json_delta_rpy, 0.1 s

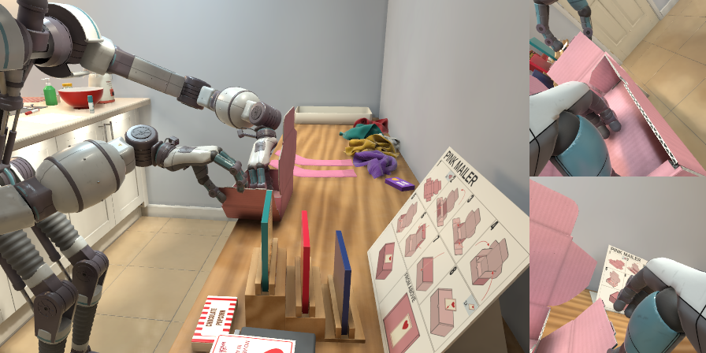R 698 -174 126, 61 3 -79, 75 -31 58, 59, tips 21 18 154, 29 97 155, 6 98 155. L 747 85 24, 23 -4 -97, 9 100 -2, 70, tips 21 -13 153, 30 -103 154, 6 -103 154. Base. Camera 935 -1097 476, -15 94 -32, 99 16 -1

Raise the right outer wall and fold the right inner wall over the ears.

{"right": {"position": {"x": 2.1, "y": 10.9, "z": 5.2}, "rotation": {"roll": 2.1, "pitch": 2.9, "yaw": 1.6}, "grip": 0.48, "thumb": {"thumb_x": 0.0, "thumb_y": 0.9, "thumb_z": -0.7}}, "left": {"grip": 0.62, "thumb": {"thumb_x": 1.2, "thumb_y": 0.3, "thumb_z": 0.6}}}
